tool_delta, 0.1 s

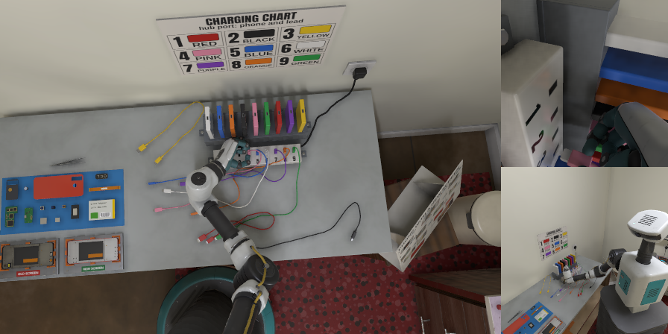R -10 1205 254, 86 51 9, -9 -2 100, 4, tips 18 33 106, 18 60 108, 6 45 65, -10 42 58, -22 41 53. Base. Camera 2091, -1 99 17, 100 1 0

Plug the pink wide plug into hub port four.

R505502501499499501496t501505497i501494497m500500499r500501499l500500499 B500500500
